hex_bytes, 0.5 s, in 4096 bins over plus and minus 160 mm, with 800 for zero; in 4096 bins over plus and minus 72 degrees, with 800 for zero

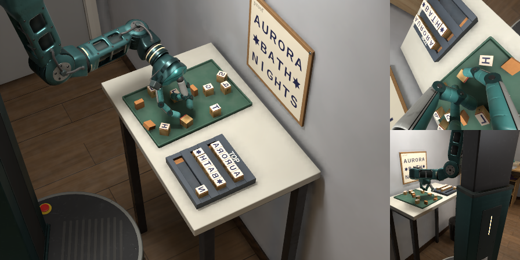R -56 1286 1231, 38 84 -39, -60 54 59, 39, tips 0 30 107, 24 14 153, -24 14 153. Base. Camera 1357, -2 74 67, 100 2 0

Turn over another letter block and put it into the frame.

7EB86D7EC9CE7D47F6BBE800800800800800800800800800800800800
